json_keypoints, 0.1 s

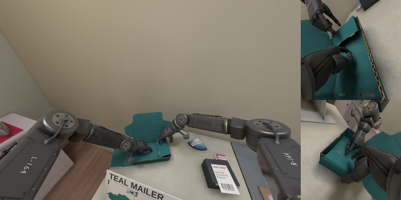R 507 -138 880, 0 -3 -100, 2 100 -3, 43, tips 12 2 105, 12 77 105, 5 37 60, -8 34 54, -18 33 49. L 490 -3 807, 2 -6 -100, -37 93 -6, 0, tips 28 -66 79, 24 -90 102, 5 -34 54, -8 -32 49, -19 -32 46. Base. Camera 141 -10 1450, 83 -8 -55, -10 -100 0
{"right": {"points": [506.5, -134.8, 999.7, 506.1, -169.7, 880.7, 507.6, -107.2, 878.8], "thumb": [12.3, 1.8, 104.8], "index": [12.0, 77.4, 105.0], "middle": [5.4, 36.6, 60.1], "ring": [-8.2, 33.9, 54.3], "little": [-18.0, 32.9, 49.2]}, "left": {"points": [487.9, 3.8, 926.6, 486.5, 6.3, 806.2, 493.8, -12.2, 807.4], "thumb": [27.7, -65.8, 79.5], "index": [23.8, -90.2, 102.4], "middle": [4.6, -34.1, 53.8], "ring": [-8.1, -32.0, 48.9], "little": [-18.6, -31.5, 46.0]}, "base": [0.0, 0.0, 0.000]}

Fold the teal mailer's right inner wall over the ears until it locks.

{"right": {"points": [506.3, -125.5, 1020.2, 504.5, -158.9, 900.5, 507.5, -94.1, 900.0], "thumb": [12.3, -0.2, 104.5], "index": [12.0, 78.5, 104.8], "middle": [5.4, 36.5, 61.9], "ring": [-8.2, 33.9, 55.3], "little": [-17.8, 33.0, 49.6]}, "left": {"points": [489.5, 0.9, 925.6, 487.3, 6.5, 805.3, 494.6, -12.0, 806.0], "thumb": [28.1, -65.5, 80.0], "index": [23.6, -86.1, 103.6], "middle": [4.6, -34.1, 53.7], "ring": [-8.1, -32.0, 48.8], "little": [-18.4, -31.9, 46.6]}}
